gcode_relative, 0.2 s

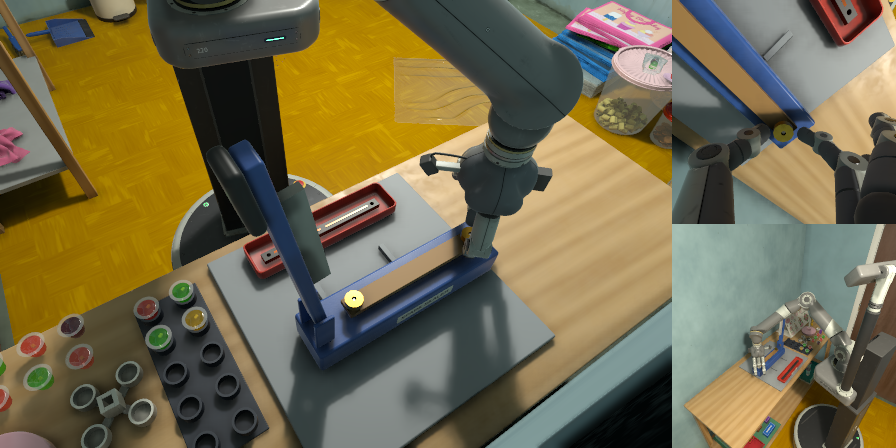R 551 316 116, -3 2 -100, -88 48 3, 36, tips 0 -31 176, 30 113 166, 0 28 178, -30 117 163. Base. Camera 893 -7 686, -58 17 -80, 28 96 0

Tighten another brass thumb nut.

G91 G1 X-0.7 Y-1.1 Z0.8 A0.0 B0.0 C2.5 S36.9
M100 (index) 0.0 3.8 -3.3
M100 (ring) 0.0 2.5 -2.1
